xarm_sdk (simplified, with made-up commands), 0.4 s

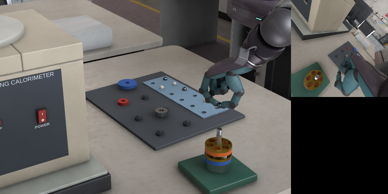R 458 320 141, 1 0 -100, 40 -92 1, 2, tips 18 34 106, 19 57 108, 6 45 63, -10 43 56, -22 41 51. Base. Camera 1063 1104 631, -42 -80 -43, -88 47 -1
arm.set_servo_cartesian([457.7, 319.7, 140.9, 179.6, -0.3, 23.3])
arm.set_gripper_position(22)
arm.move_thumb(17.6, 33.6, 106.4)
arm.move_index(19.0, 57.4, 108.2)
arm.move_middle(6.4, 44.7, 62.6)
arm.move_ring(-10.0, 43.2, 55.8)
arm.move_little(-21.7, 41.4, 51.1)
base.move(0.0, 0.0, 0.0)

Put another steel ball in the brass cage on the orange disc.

arm.set_servo_cartesian([472.1, 378.1, 104.9, 180.0, -0.2, 17.8])
arm.set_gripper_position(0)
arm.move_thumb(18.3, 38.7, 103.2)
arm.move_index(19.9, 50.8, 104.7)
arm.move_middle(6.4, 44.8, 62.5)
arm.move_ring(-10.2, 43.5, 55.5)
arm.move_little(-21.2, 40.9, 51.3)
base.move(-0.1, -0.2, 0.0)
